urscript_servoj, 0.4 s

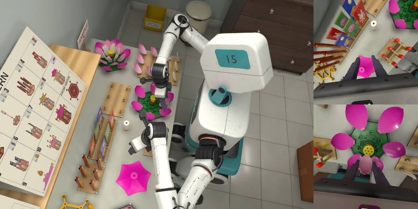R joints 104 25 -92 115 -62 89 -96, 285 -57 70, -26 -1 -97, 10 -100 -1, 50. L joints 134 69 -104 134 -73 93 25, 346 260 148, 24 0 -97, -63 -76 -16, 46. Torso joints 212. Base. Camera 286 651 1265, 3 -49 -87, -96 -27 12
servoj([1.8141, 0.4323, -1.6067, 2.0087, -1.0830, 1.5537, -1.6771]) # right
rq_move(155) # right
servoj([2.3387, 1.1982, -1.8126, 2.3444, -1.2668, 1.6176, 0.4282]) # left
rq_move(163) # left
set_torso([0.212])
set_base([0.000, 0.000, 0.0000])

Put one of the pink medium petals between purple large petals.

servoj([1.8091, 0.4317, -1.6110, 2.0109, -1.0910, 1.5489, -1.6765]) # right
rq_move(125) # right
